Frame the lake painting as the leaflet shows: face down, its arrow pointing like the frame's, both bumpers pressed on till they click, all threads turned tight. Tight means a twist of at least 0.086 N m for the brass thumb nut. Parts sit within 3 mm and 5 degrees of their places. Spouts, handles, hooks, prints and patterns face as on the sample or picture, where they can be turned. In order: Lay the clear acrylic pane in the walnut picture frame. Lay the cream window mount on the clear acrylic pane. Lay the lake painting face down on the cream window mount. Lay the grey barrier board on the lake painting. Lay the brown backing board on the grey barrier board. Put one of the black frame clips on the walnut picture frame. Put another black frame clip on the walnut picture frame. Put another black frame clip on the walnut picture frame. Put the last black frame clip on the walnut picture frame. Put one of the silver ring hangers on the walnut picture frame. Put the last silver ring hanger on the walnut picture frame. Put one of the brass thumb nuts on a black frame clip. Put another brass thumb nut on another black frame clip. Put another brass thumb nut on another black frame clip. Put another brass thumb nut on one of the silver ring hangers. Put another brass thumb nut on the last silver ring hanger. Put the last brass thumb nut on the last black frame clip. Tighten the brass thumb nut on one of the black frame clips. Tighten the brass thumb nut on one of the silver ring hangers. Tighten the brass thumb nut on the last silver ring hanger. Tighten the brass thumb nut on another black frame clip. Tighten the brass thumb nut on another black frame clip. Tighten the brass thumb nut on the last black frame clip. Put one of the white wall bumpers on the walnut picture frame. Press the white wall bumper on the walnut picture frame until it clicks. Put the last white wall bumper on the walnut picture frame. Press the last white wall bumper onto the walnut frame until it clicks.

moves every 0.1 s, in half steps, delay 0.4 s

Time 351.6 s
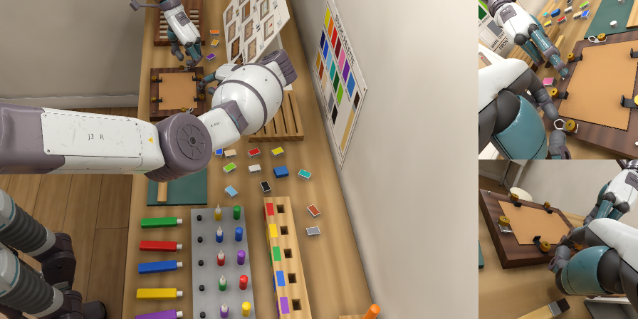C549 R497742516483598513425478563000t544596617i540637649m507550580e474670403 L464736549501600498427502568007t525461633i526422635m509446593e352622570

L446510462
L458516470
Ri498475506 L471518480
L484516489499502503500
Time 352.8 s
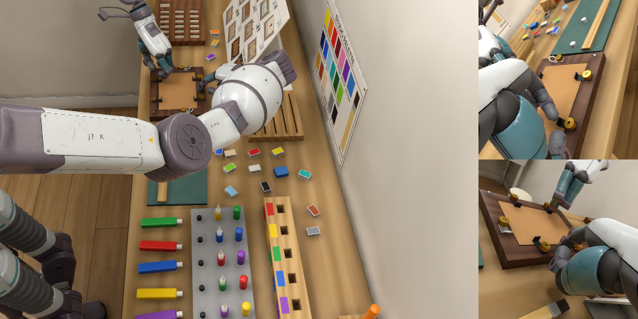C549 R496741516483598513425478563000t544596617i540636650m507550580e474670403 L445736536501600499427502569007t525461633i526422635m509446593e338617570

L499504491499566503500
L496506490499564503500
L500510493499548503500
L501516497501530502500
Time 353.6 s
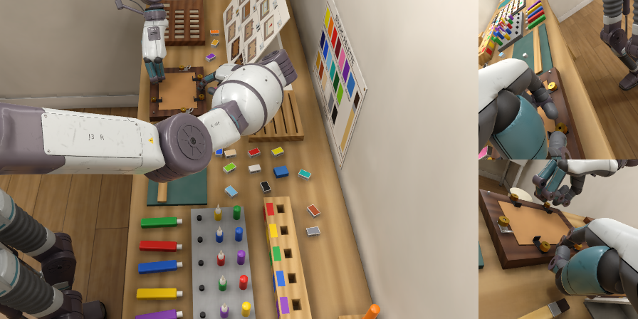C549 R497741516483598513426478563000t544596617i540636650m507550580e474670403 L443738532500600498489502599010t525463633i526420635m509446593e353623570

L506504517
L492504510i500501500
L483504506
L479504508i500503500
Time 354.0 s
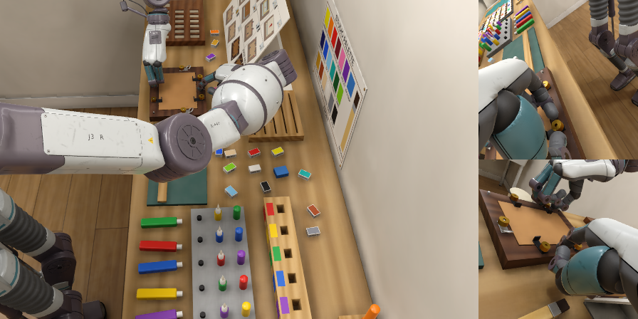C549 R497741516483598513426478563000t544596617i540636650m507550580e474670403 L444740533500600499492501600010t525463633i526420635m509446593e355625570

L481504512i501504499
Ri498476506 L485504509i501505499
L496504486i501506498
L507502463e510498501
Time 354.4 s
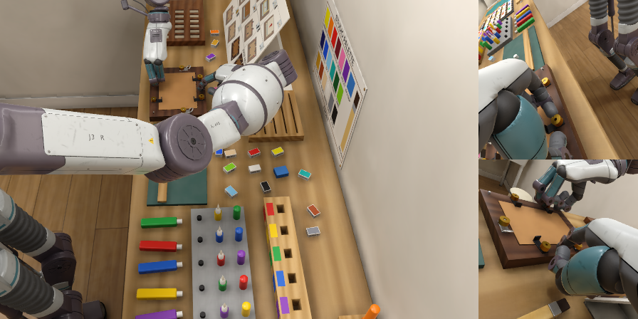C549 R497742516483598513425478563000t544596617i540636649m507550580e474670403 L442740534500600499492501600011t525463633i526418636m509446593e353624570

Ri498476506 L515502467i500501499
L518502487i500498500
L518504498t499499500
L520504502
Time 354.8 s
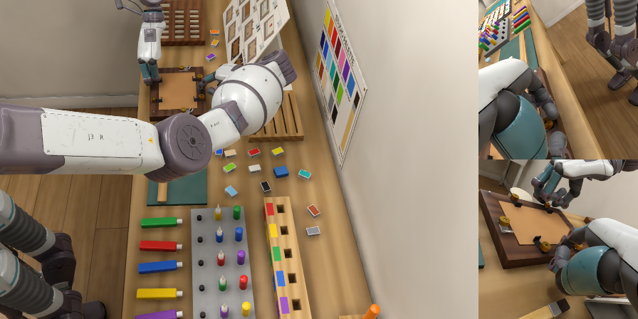C549 R497741516483598513425478563000t544596617i540636650m507550580e474670403 L439740532500600499492501600009t525463633i526422635m509446593e352623570

L521504499t497496499
L520504502
L516504518t497495498
L508502535t499494498
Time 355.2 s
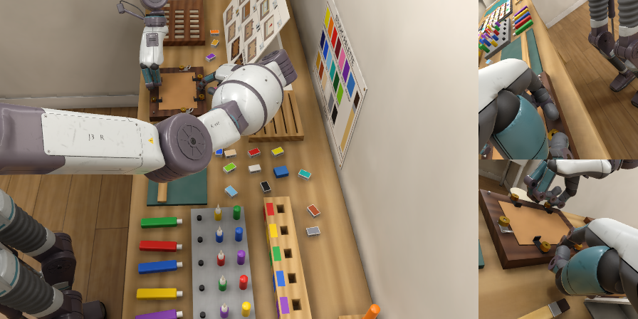C549 R497741516483598513425478563000t544596617i540636650m507550580e474670403 L442740530500600499492501600012t526465634i526421635m509446593e354624570

L496502531t500498499
L486504516t501501500
L483504506i500501500
L479504508t501502501
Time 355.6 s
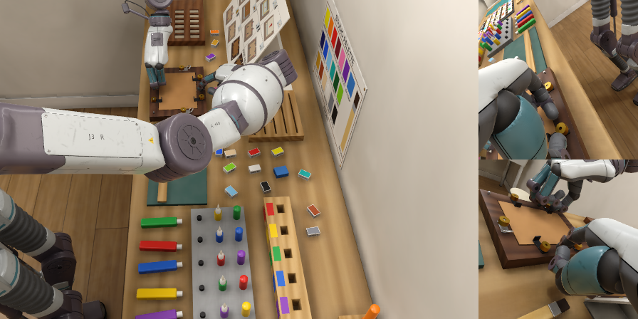C549 R497742516483598513425478563000t544596617i540636649m507550580e474670403 L445740532500600499492501600009t523462633i526421635m509446593e356625570

L480506513
L485506509i500505499
L494506487
L506506464i501507498
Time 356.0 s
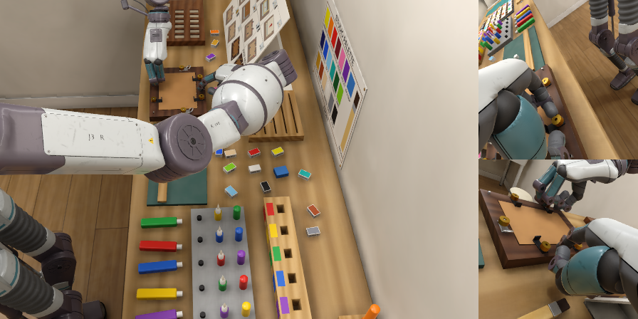C549 R497742516483598513425478563000t544596617i540637649m507550580e474670403 L442739534500600499492501600010t524462633i526418636m509446593e353624570

L513506468i500502499
Ri498475507 L515504486i500499500
L518502498
L519502500t499497499
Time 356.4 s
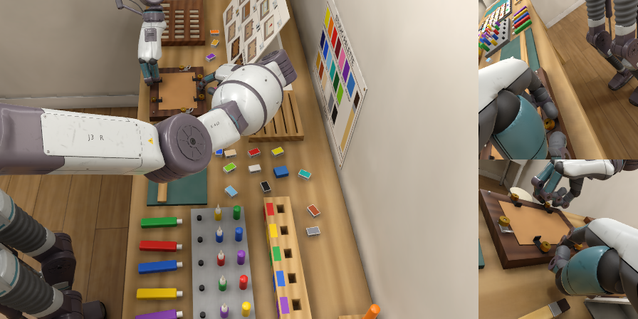C549 R497742516483598513425478563000t544596617i540636649m507550580e474670403 L439740532500600499492501600009t524463633i526421635m509446593e352623570

L521504499t498496498
Ri498476506 L520504502t498495498
L514504519t497494498
L505502535
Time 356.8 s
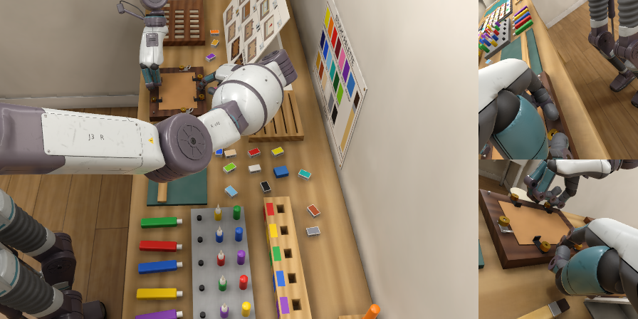C549 R497741516483598513425478563000t544596617i540636650m507550580e474670403 L442740530500600499492501600012t526466634i526421635m509446593e354624570

L494502529t500498499
L489504516t501501500
L484504508t501502501
L479506508
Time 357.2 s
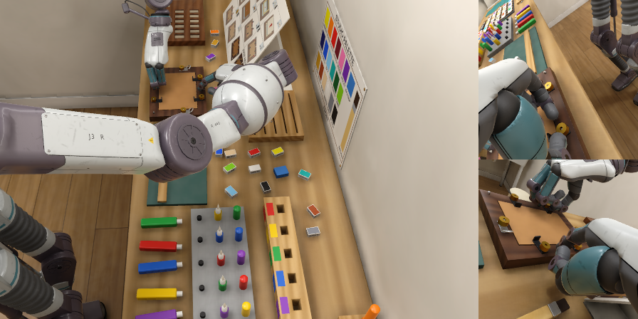C549 R497742516483598514426478563000t544596617i540636650m507550580e474670403 L445740532500600499492501600008t523462633i526421635m509446593e355625570

Ri498475506 L480506513
L485504509i500505499
L496504486i500505499
Ri498476505 L509504461e510498501
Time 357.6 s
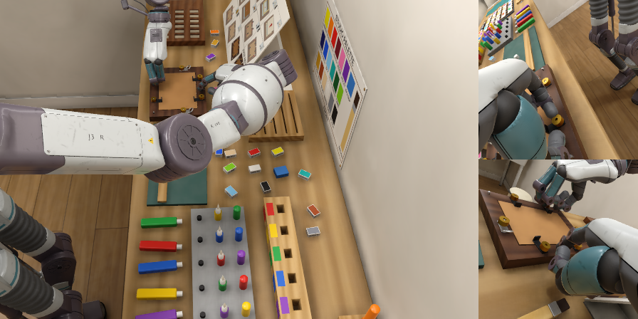C549 R497741516483598514426478563000t544596617i540636650m507550580e474670403 L442740534500600499492501600010t524462633i526418636m509446593e353624570

L515502467i500501499
L516502488i500499500
L518502498
L522502501
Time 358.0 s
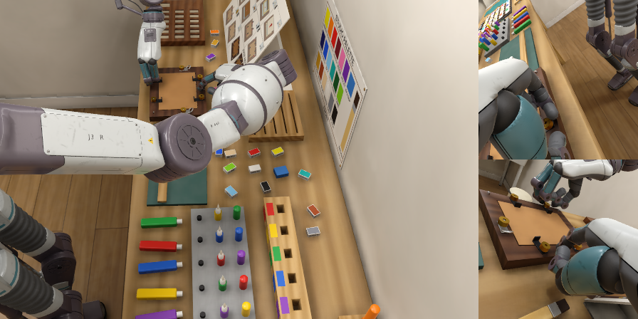C549 R497741516483598513426478563000t544596617i540635650m507550580e474670403 L439740532500600499492501600009t524463633i526422635m509446593e352623570

L521504499t498496498
Ri497475506 L519504500
L507504507t498495498
L494502518t499494498
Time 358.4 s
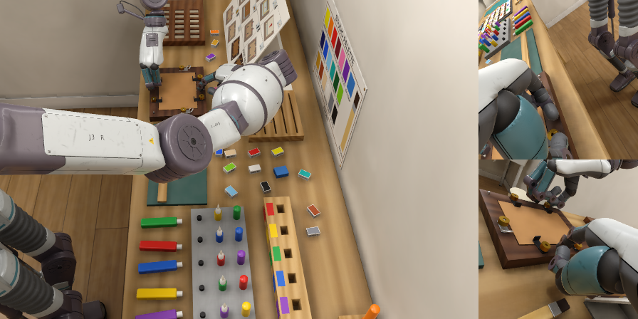C549 R496742516483598513425478563000t544596617i540636649m507550580e474670403 L442740530500600499492501600012t525466634i526421635m509446593e354624570

L492502517
hold
Ri498475507 Lt501501501
Lt501502501
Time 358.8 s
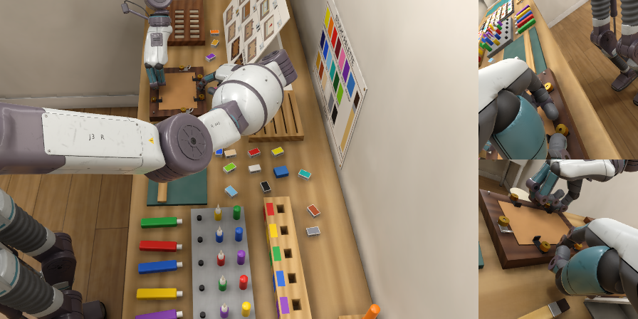C549 R497742516483598513425478563000t544596617i540636649m507550580e474670403 L444740530500600499492501600010t523463633i526421635m509446593e355624570

L505504504t501503501
L510504513
L514504519t500501500
L506504517
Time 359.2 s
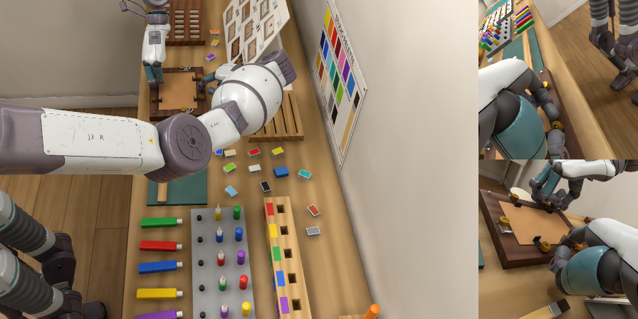C549 R497742516483598513425478563000t544596617i540637649m507550580e474670403 L443740532500600499492501600007t524461633i526421635m509446593e354624570

L492504510
Ri497474507 L483504506
L479504508
L480504513i501504499
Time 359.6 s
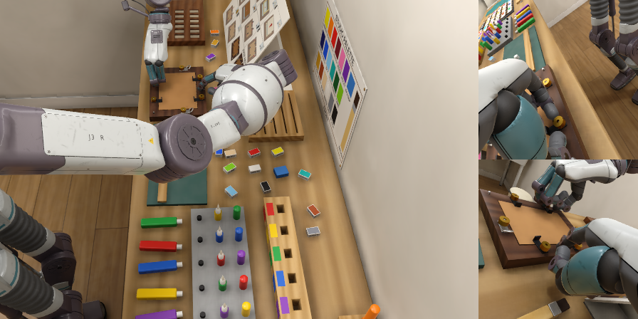C549 R497742516483598513425478563000t544596617i540636649m507550580e474670403 L444740534500600499492501600009t524463633i526420636m509446593e355624570

L485506509i501505498
L494506487i501507497
Ri498474506 L506506464i501507497
L512504467i500502499
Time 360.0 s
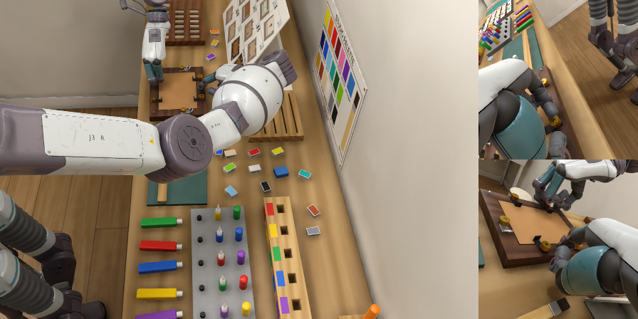C549 R497742515483598513425478563000t544596617i540637650m507550580e474670403 L441740535500600499492501600011t524463633i525417637m509446593e352623570

L515504486i500499501
L518502498
L519504500t499497499i500498501
L521504499
